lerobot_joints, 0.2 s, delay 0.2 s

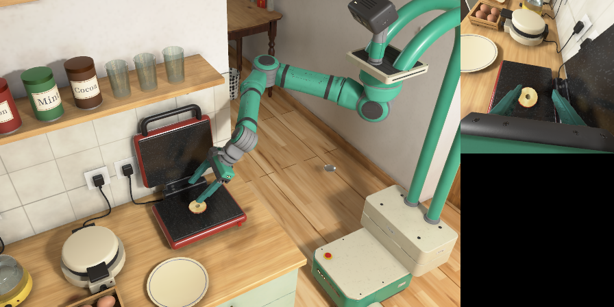R joints 54 98 -96 110 55 -74 -113, 765 -92 135, 61 -22 -76, -11 -98 19, 80. Camera 1157 1009 1225, -34 -70 -62, -89 45 -3
{"j1.pos": 53.6, "j2.pos": 98.0, "j3.pos": -96.2, "j4.pos": 109.7, "j5.pos": 54.8, "j6.pos": -73.7, "j7.pos": -113.2, "grip.pos": 63}

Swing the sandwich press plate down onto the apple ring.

{"j1.pos": 50.7, "j2.pos": 106.1, "j3.pos": -97.9, "j4.pos": 110.5, "j5.pos": 55.8, "j6.pos": -82.6, "j7.pos": -117.8, "grip.pos": 60}
